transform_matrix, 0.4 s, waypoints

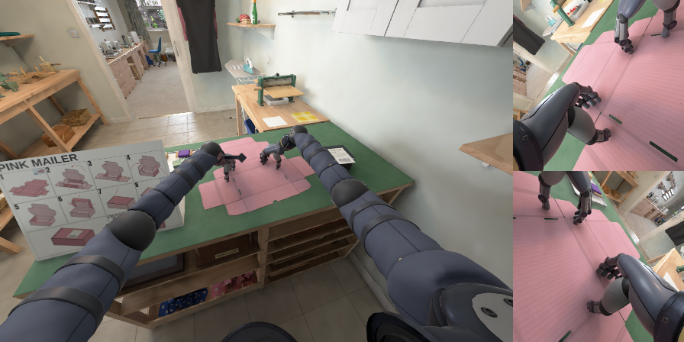R 729 -239 17, 1 0 -100, 75 66 1, 59, tips 12 11 124, 21 85 125, 4 85 125, -12 86 122, -27 87 109. L 712 -39 17, 0 0 -100, -92 39 0, 58, tips 14 -11 124, 21 -85 125, 4 -85 125, -13 -85 122, -27 -87 109. Base. Head -14 42. Camera 126 -18 548, 72 -18 -67, -24 -97 0
right matrix: -0.658 0.753 0.009 0.729 0.753 0.658 -0.003 -0.239 -0.008 0.005 -1.000 0.017; gripper: 0.059; thumb: 0.012 0.011 0.124; index: 0.021 0.085 0.125; middle: 0.004 0.085 0.125; ring: -0.012 0.086 0.122; little: -0.027 0.087 0.109
left matrix: -0.391 -0.921 0.003 0.712 -0.921 0.391 -0.004 -0.039 0.003 -0.005 -1.000 0.017; gripper: 0.058; thumb: 0.014 -0.011 0.124; index: 0.021 -0.085 0.125; middle: 0.004 -0.085 0.125; ring: -0.013 -0.085 0.122; little: -0.027 -0.087 0.109
base: 0.000 0.000 0.000
head: -0.243 0.733

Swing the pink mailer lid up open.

right matrix: -0.558 0.830 -0.002 0.679 0.830 0.558 0.004 -0.246 0.004 0.001 -1.000 0.002; gripper: 0.061; thumb: 0.019 0.008 0.125; ring: -0.012 0.085 0.122
left matrix: -0.501 -0.866 -0.004 0.688 -0.866 0.501 -0.002 -0.043 0.003 0.002 -1.000 0.002; gripper: 0.063; thumb: 0.018 -0.006 0.125; index: 0.020 -0.084 0.125; middle: 0.004 -0.085 0.126; ring: -0.013 -0.086 0.122
base: 0.000 0.000 0.001
head: -0.245 0.732
